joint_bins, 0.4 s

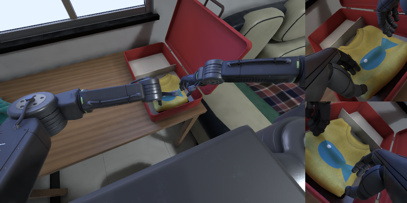R joints 91 83 -120 126 48 -45 56, 409 -314 93, -13 3 -99, 99 10 -13, 30, tips 13 18 104, 18 61 106, 3 61 105, -11 61 102, -23 62 92. L joints 70 -1 -97 94 40 -72 91, 411 -182 93, -17 -15 -97, -95 29 12, 30, tips 12 -19 105, 18 -60 105, 3 -61 106, -10 -61 102, -23 -62 92. Torso joints 717. Base. Head -22 58. Camera 117 -28 612, 49 -20 -85, -37 -93 0

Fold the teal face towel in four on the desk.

129 131 130 130 130 128 126 95 128 128 128 128 128 128 128 128 128 128 128 128 128 128 128 132 127 127 129 129 126 130 94 128 128 128 128 128 128 128 129 127 128 128 128 128 128 128 128 128 128 128 128 128
